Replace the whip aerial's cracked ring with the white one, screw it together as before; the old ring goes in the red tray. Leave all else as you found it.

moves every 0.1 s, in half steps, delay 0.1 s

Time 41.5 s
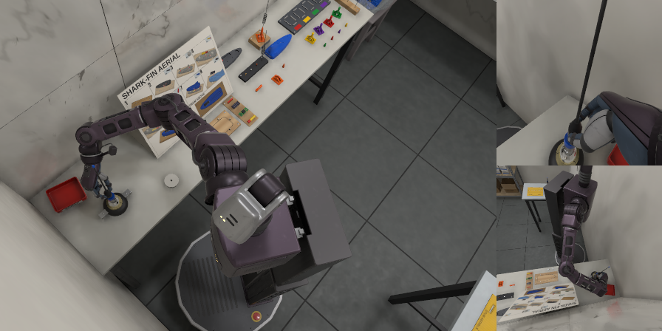C566 R428810351544587476454499411008t511525604i513554605m505538552r491536547l482535543e479753395

hold
R501498497t503513496
R501494497500502500500
R501482497500506500500e504484514
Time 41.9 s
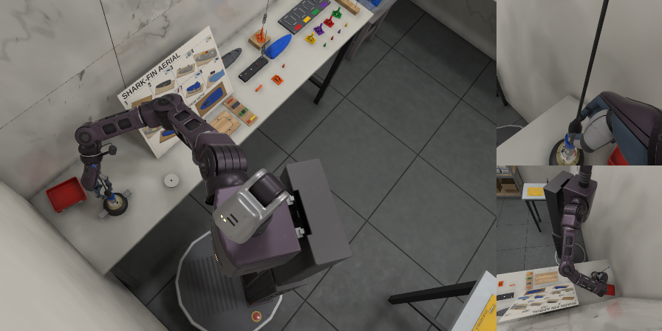C566 R428810351544587477454500411008t512525604i513554605m505538552r491536547l482535543e479753396

R501466497502512499500
R501448491502522499500
R500442480500530500500
R498454460498536501500
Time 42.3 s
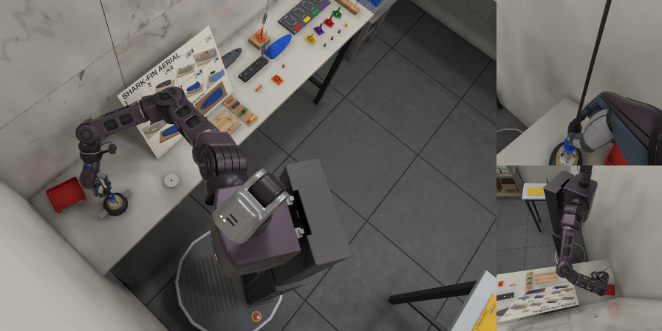C566 R428802350541587473444500417008t513525604i513554605m505538552r491536547l482535543e482746401

R494476440500538500500
R492502419500540500500
R489520407500540500500
R489532402500538500500
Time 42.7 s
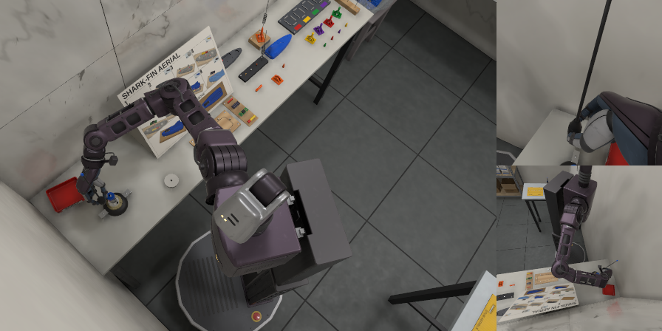C566 R426799337533587463424500435008t513525604i513554605m505538552r491536547l482535543e483746402

R492540408500538500500
R494552424498538501500
R497566441498540501500
R499582461500540500500
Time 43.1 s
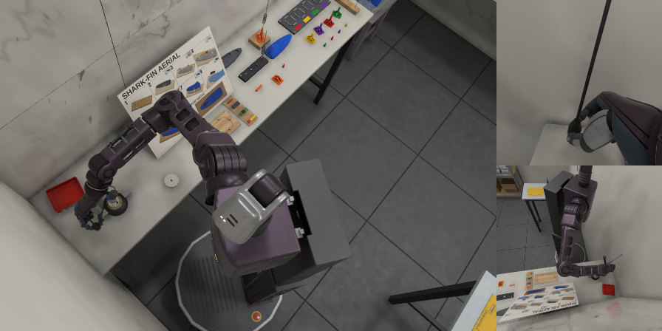C566 R423808320522587455410500456008t513525604i513554605m505538552r491536547l482535543e482757394

R501594478500540500500
R503600492500538500500
R504598500502536499500
R503578503503528501500
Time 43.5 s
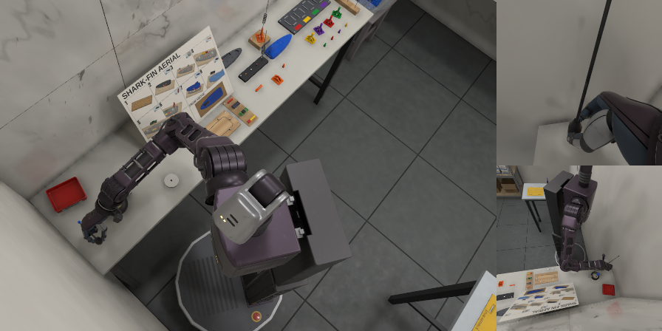C566 R423826316510586450402500481008t513525604i513554605m505538552r491536547l482535543e491772384

R503556503503518501500
R503536501
R502522499502504499500t501509498i501492498
R500512500t500503499i500498499
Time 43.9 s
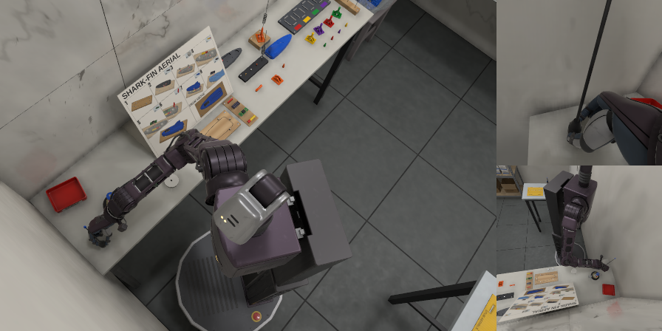C566 R423836316504587450400500492008t513525604i513554605m505538552r491536547l482535543e495777379

Rt500499500i500501500
Rt500497500i500503500
R502500499t500494500i500505500
Rt500490500i500509500m500499504r500498502l500499501
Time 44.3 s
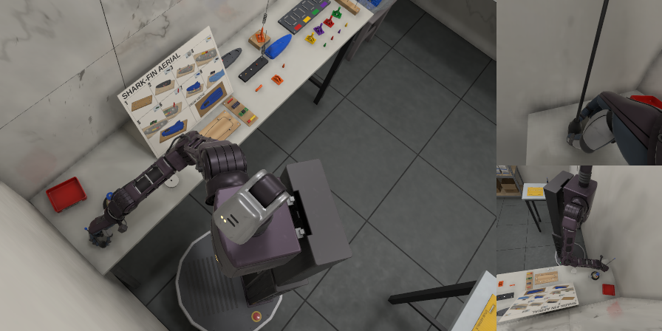C566 R423837316504587450400500493012t513523604i513557605m505538552r491536547l482535543e495777379

Rt500493500i500506500m500500505r500498505l500498505
Rm500500505r500499504l500499504
Rm500500505r500500503l501498503
Rm500499504r500501503l501499502
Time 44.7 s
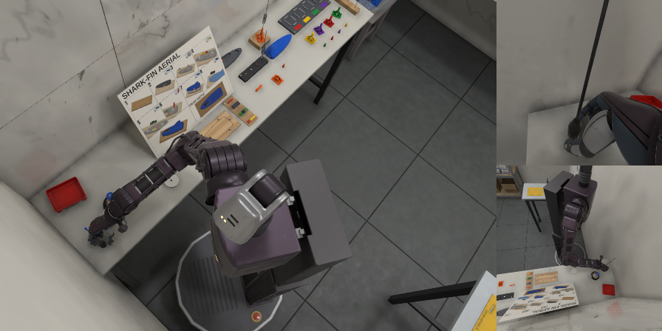C566 R423837316504587450400500493023t512515604i513563605m505538558r491534551l481533546e495777379

Rm500499504l501499502
Rr500500503
Rl500500501
Rl500500501
hold
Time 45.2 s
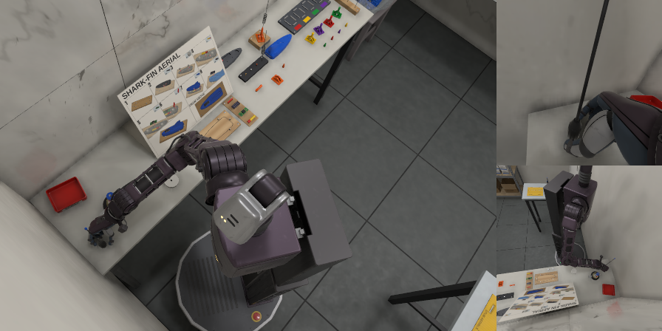C566 R423837316504587450400500493023t512515604i513563605m505537562r492534555l482532549e495777379

Rt500499500i499501500
R501490502500502500500l500501501
R500474504500504500500i500501500
R500450511503510501500
R501426517503514501500
R503412529503518501500
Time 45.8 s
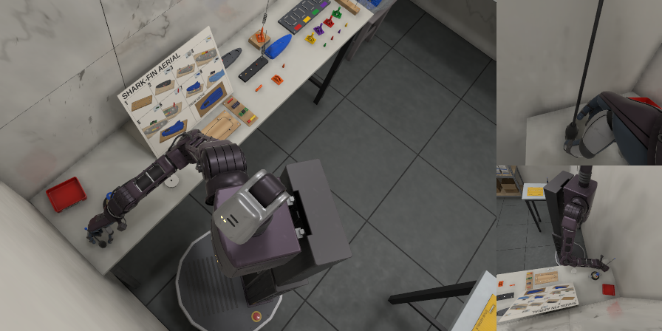C566 R423831318501587451400500497024t512514604i513564605m505537562r492534555l482533550e498777381

R506408545502522499500
R509432568502524499500
R516466589504524498500
R521496602504522498500
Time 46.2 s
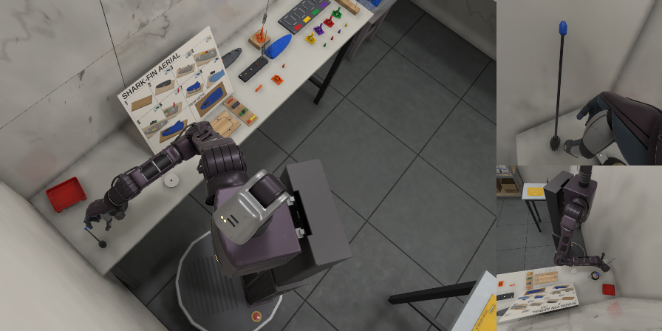C566 R424815329494588453401500512024t512514604i513565605m505537562r492534555l482533550e505771390

R522508604503522501500e549460549
R517518588503520501500e543470534
R514530564504518498500t500501500i500499500e535492511
R508534534502512499500t500505500i500495500
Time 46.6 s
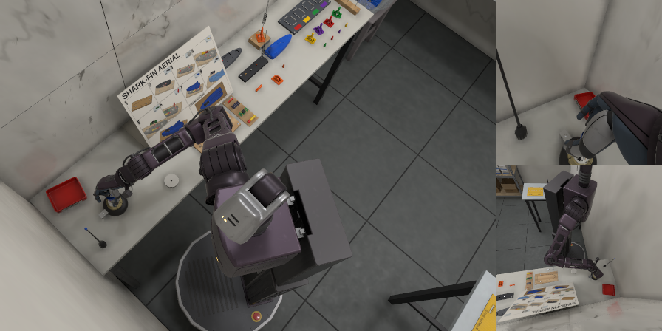C566 R428817349488589455404500527024t512514604i513565605m505537562r492534555l482533550e514766397

R503530512502506499500
R500520500t500505500i500495500
Rt500504500i500495500
Rt500504500
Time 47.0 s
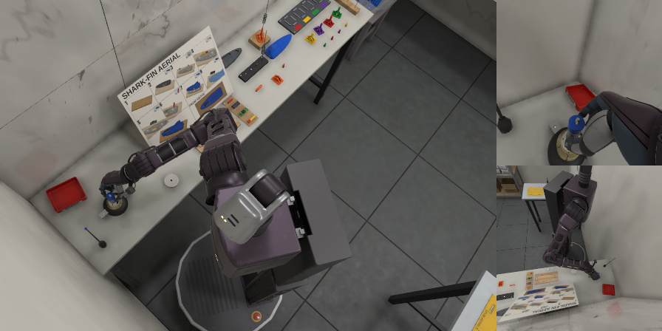C566 R429822352486589457405500531016t513519604i513559605m505537562r492534555l482533550e515768395

Rt500504500i500495500
Rt500504500i500495500
Rt500504500i500495500
Rt500501499i500498499
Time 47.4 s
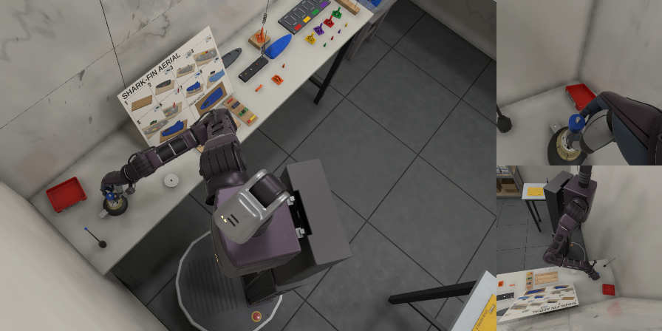C566 R429822352486589457405500531011t513523605i513555606m505537562r492534555l482533550e515768395

R501496497500502500500t501506498i501493498m500500499r500500499l501500499
R501484497500504500500t501512496i501489496m500500497r500500497l501500498
R501468497500506500500t501514496i501488496
R499450498500508500500i502488496m500500497l501500498
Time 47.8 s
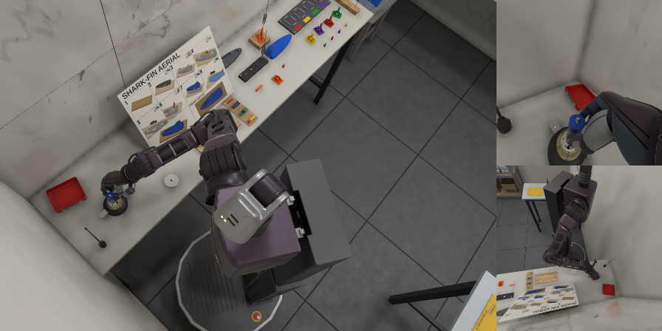C566 R429820352486589457405500532009t513524604i513553605m505537560r492534553l482533549e516768395

R499436498500510500500i502488496m500500497r500500498l500500498
R501432497500510500500r500500498
R504432494500510500500m500500497r500500498l500500498
R507438480500512500500
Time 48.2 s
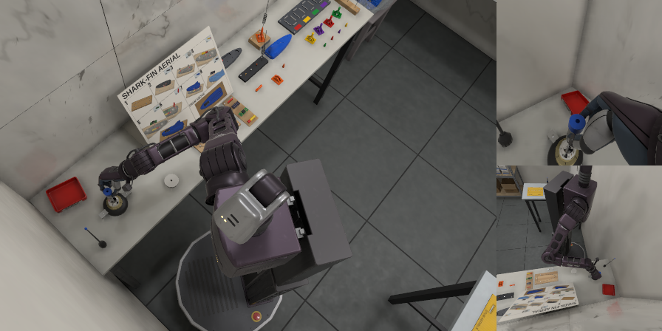C566 R429808352483589458408500539009t513524604i513553605m505537557r492534551l482533547e516766397

R514452462500516500500m500500498r500500498l500501498
R524480433500518500500m500500498r500500498e499548451
R529510414500518500500e506564426
R529540414500520500500m500501498r500501498l500501498e519568410
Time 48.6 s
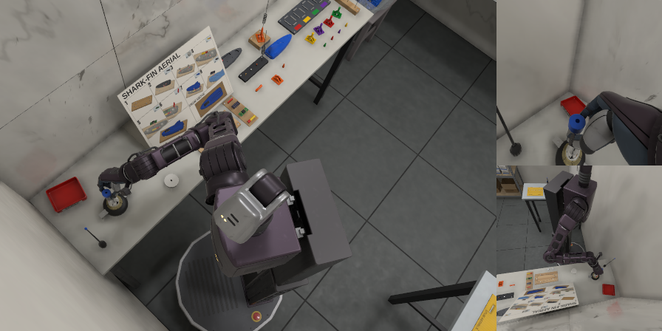C566 R432801343478589460413500549009t513524604i513553605m505537555r492534549l482534545e516774388

R526566426500520500500e530560407
R517588454500520500500e535542424
R510598476500518500500
R503602492500516500500r500501500
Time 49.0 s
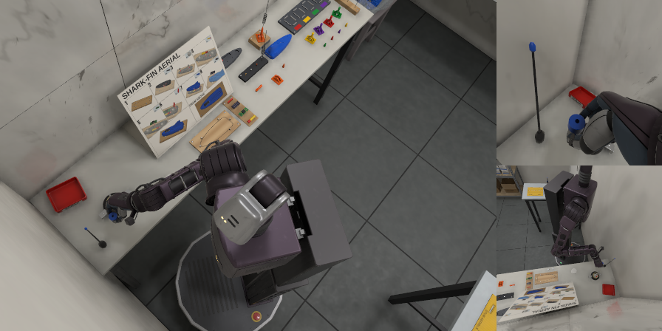C566 R436815330473589464420500561009t513524604i513553605m505538553r492535547l482535543e522784371

R503594497502514499500
R502570499502510499500
R502548499500508500500
R500530500e501502491
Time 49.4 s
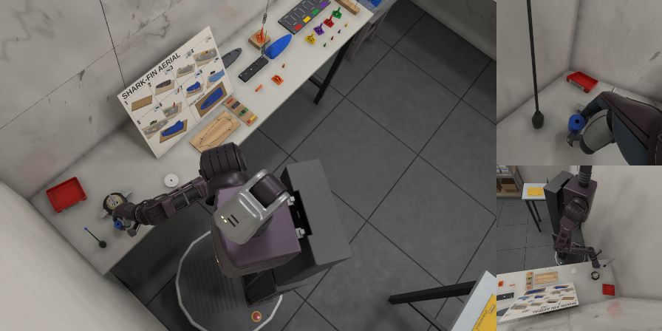C566 R437832330470589466426500567009t513524604i513553605m505538553r492536547l482535543e526787364

R502520499t501509498i502491498e497502499
Rt500503499i500497499
R499502498t500499500i500501500
Rt500496500i500503500
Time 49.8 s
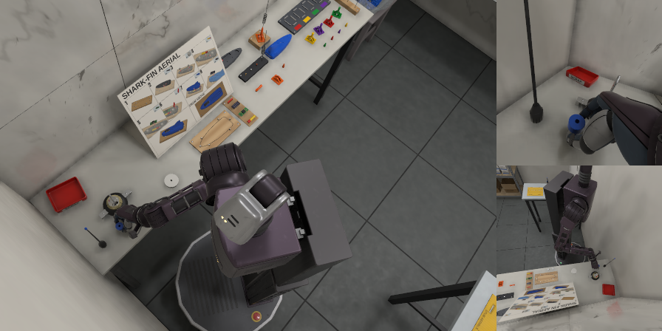C566 R437835330469589466427500568010t512523604i513554605m505538553r492536547l482535543e525787364

Rt500495500i500506500
Rt500488500i500513500m500499504r500499504l500499501
Rt500491500m500498506r500499503l500498504
Ri500507500m500499506r500499506l500499503
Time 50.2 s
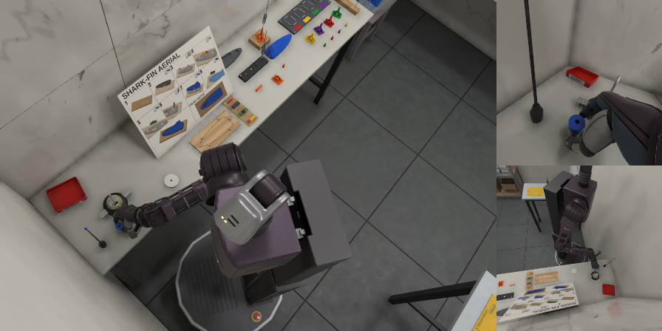C566 R437835330469589466427500568023t512515604i513564605m505537555r492535549l482534543e525787364

Rm500500505
Rr500499504l501500501
Rm500500503r500500502
Rl500500501
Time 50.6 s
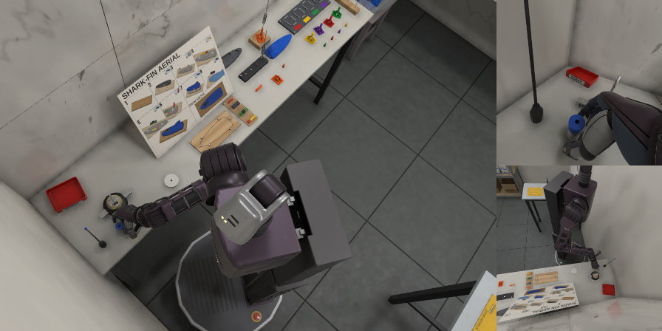C566 R437835330469589466427500568028t512511604i513567605m505536562r492534555l482533547e525787364

Rl500500501
Rl500500501
Rl500500501
Rt500501500i500499500l500500503
R506494504l500500501
R514486512l501500502
R524474527502500499500
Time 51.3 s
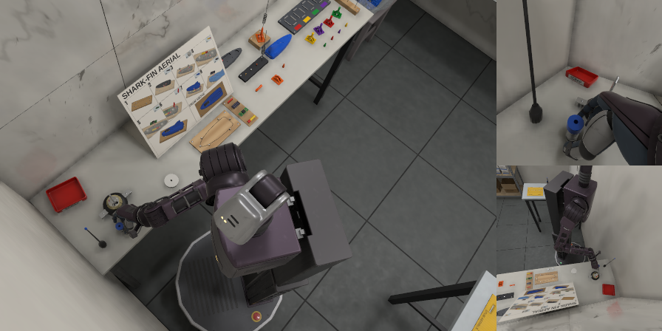C566 R438834331469589467427500568027t512512604i513567605m505536563r492534555l482533549e527787365

R536462544
R526458563
R503464579e505460574
R469480582502500499500e475466569
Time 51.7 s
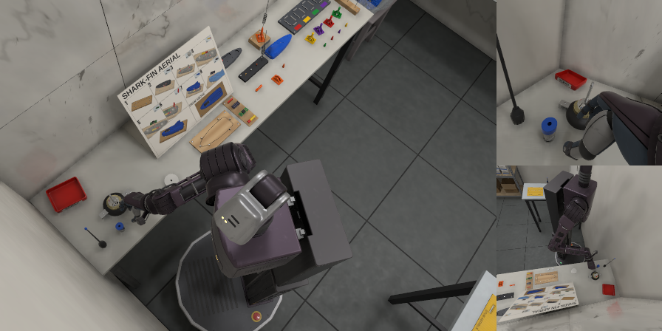C566 R442827343470589467427500568027t512512604i513567605m505536563r492534555l483533550e531780376

R444498578e453474554
R436514549
R445526508t500501500i500499500
R464528482t500505500i500495500
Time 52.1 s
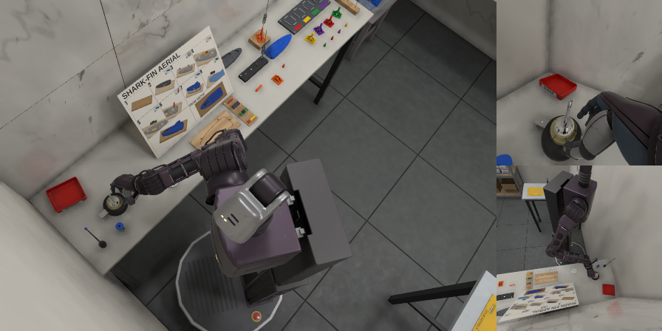C566 R431829354470590467427500568027t512512604i513567605m505536563r492534555l483533550e522778382

R484524483
R494516492t500505500i500495500
Rt500499500i500499500
Rt500504500i500495499m500500499l500500499
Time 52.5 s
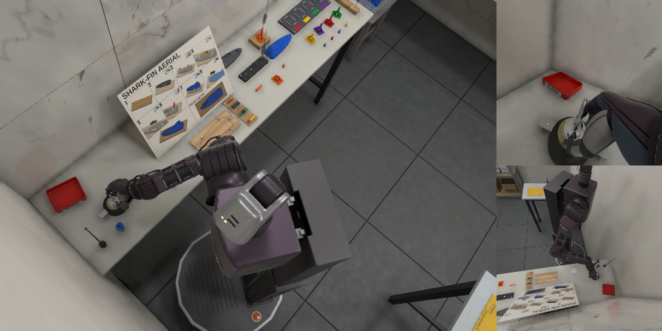C566 R429832352470590468427500568022t512515604i513563605m505536563r492534555l483533550e520781379

Rt501510498i501490498m500500497r500500498l500500498
Rt501510499i501491499
Rt501508499i501494499m500500497r500500498l500500498
Rt501506499i501495499m500500497r500500498l500500498
R499498498t501508499i501493499r500500498
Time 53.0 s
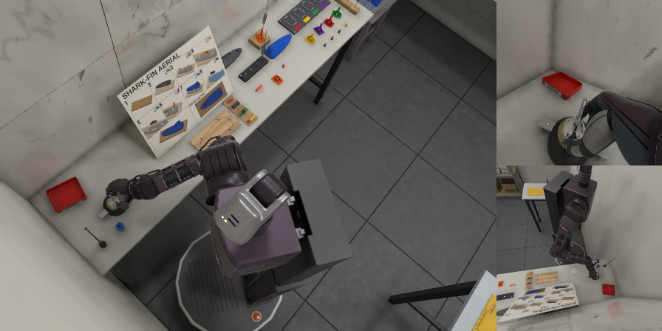C566 R429832352470590468427500568021t512515604i513562605m505536558r492534553l482533548e520781379

R499484498i500493499m500500497r500500498l500500498
R499466498t501510499i500491499r500500498
R499448498m500500497r500500498l500500498
R499438498500498500500t501510498i501490498r499500498e490482528
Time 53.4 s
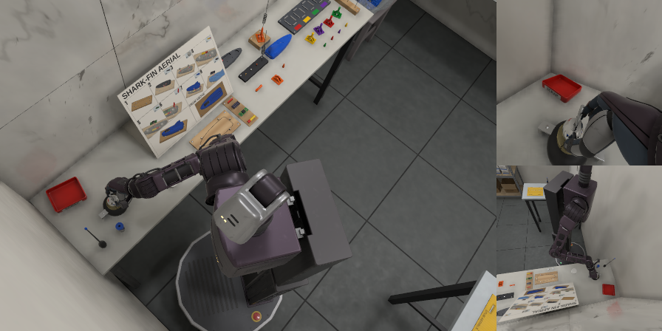C566 R429826352470590468427500568021t512516604i512561605m505536555r492534550l482533546e520779381

R499432498t501511498r499500498l500501498e487480531
R499432498t501512498i502489498m500501499r500501498e486480530
R499432498500498500500t501514497i502487497m500501499e487482525
R496440506m500501499r500501499l500501499
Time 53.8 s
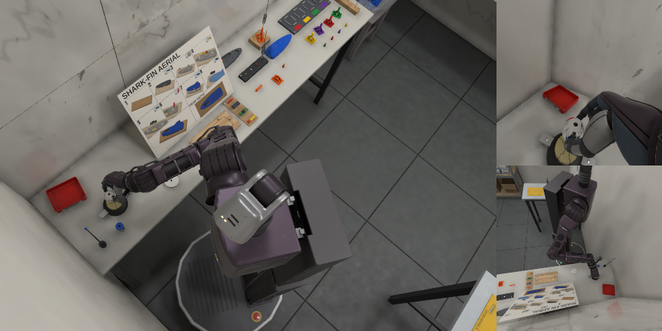C566 R429813352470590467426500567021t512516604i513561605m505537554r492535548l482534544e518776386

R488466529500498500500r500501499
R480500552500496500500
R476536567
R474560572
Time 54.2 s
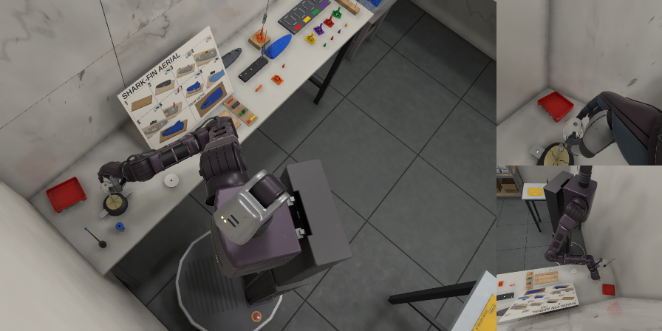C566 R426811361471590467424500566021t513516604i513561605m505538553r492535547l482535543e517771392

R475576569502498499500
R477584559e486498502
R486588538500498500500
R493586518500498500500
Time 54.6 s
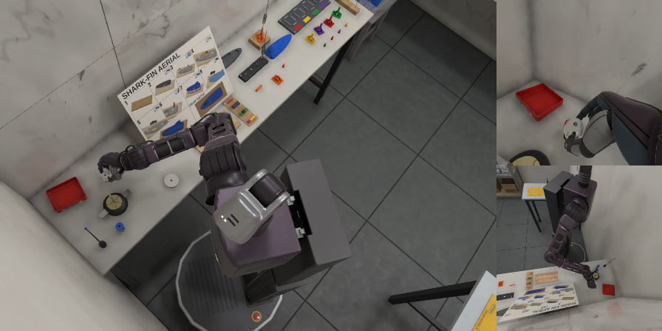C566 R421828373472590466424500564021t513516604i513561605m505538553r492535547l482535543e514771392

R499568503
R501548497
R501530497
R501520497t500510498i501490498
